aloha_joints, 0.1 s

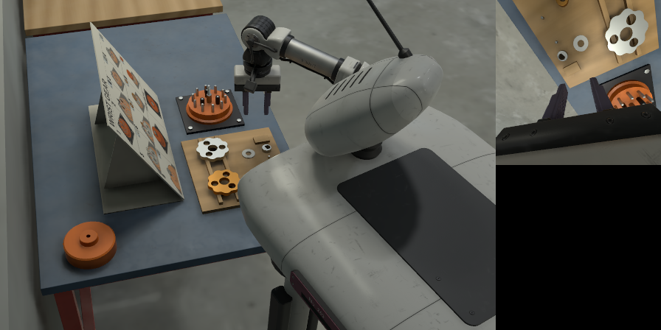R joints 67 104 -78 97 -75 100 -118, 724 -145 114, 1 0 -100, 49 87 0, 40. Torso joints 550. Base. Camera -440 595 1208, 62 -38 -68, -51 -86 2
[1.169, 1.812, -1.354, 1.691, -1.307, 1.746, -2.053, 0.36, 0.550, 0.000, 0.000, 0.000]

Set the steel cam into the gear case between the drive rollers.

[1.262, 1.766, -1.371, 1.833, -1.331, 1.714, -2.033, 0.36, 0.550, 0.000, 0.000, 0.000]
